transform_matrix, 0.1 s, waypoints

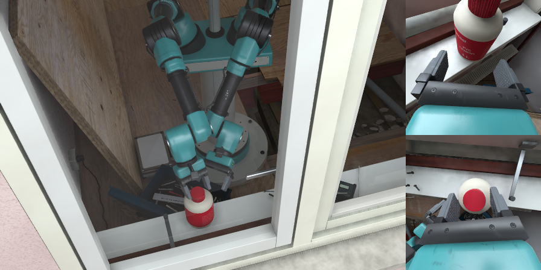R 895 -141 176, 48 22 -85, 43 -90 0, 62. L 811 -90 91, 77 -46 -44, -51 -86 -1, 94. Camera 1845 -116 1549, -65 1 -76, 8 100 -6
right matrix: 0.768 0.427 0.476 0.895 0.364 -0.904 0.223 -0.141 0.526 0.002 -0.851 0.176; gripper: 0.062
left matrix: 0.373 -0.515 0.772 0.811 -0.238 -0.857 -0.457 -0.090 0.897 -0.013 -0.442 0.091; gripper: 0.094

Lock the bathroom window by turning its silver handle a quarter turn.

right matrix: 0.777 0.420 0.468 0.842 0.358 -0.908 0.219 -0.199 0.517 -0.002 -0.856 0.219
left matrix: 0.169 -0.732 0.660 0.809 -0.557 -0.623 -0.549 -0.057 0.813 -0.274 -0.513 0.151
